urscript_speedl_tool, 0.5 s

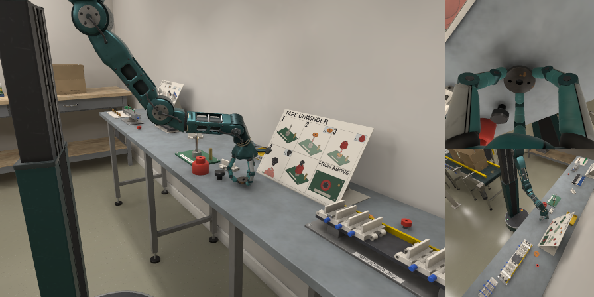R 84 493 1177, 0 100 -1, -57 -1 -82, 51, tips 0 -34 152, 29 17 151, -29 17 151. Base. Camera 517, 0 30 95, 100 0 0

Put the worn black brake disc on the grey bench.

speedl(in_tool([-0.001, -0.002, 0.015, 0.00, 0.00, 0.00]), a=5)
rq_move(193)
set_thumb([0.000, 0.000, 0.000])
set_index([0.000, 0.000, 0.000])
set_middle([0.000, 0.000, 0.000])
set_base([0.000, 0.000, 0.000])
